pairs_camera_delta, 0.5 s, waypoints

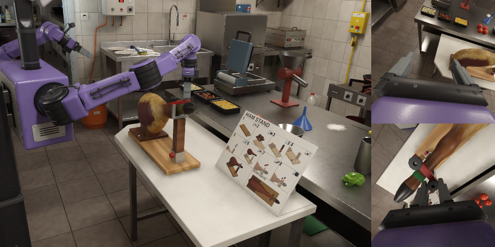R 6 -127 1417, -4 92 38, 5 -38 92, 27. L -530 -374 1743, 63 38 68, 60 33 -73, 94. Base. Camera 774, 4 -92 -38

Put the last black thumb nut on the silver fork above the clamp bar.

R: position x=+0 y=+5 z=+2 rotation rx=-0.7 ry=+13.9 rz=+5.6 grip=-10 | L: position x=+0 y=+0 z=+0 | base forward=+0 left=+0 turn_left=+0.0
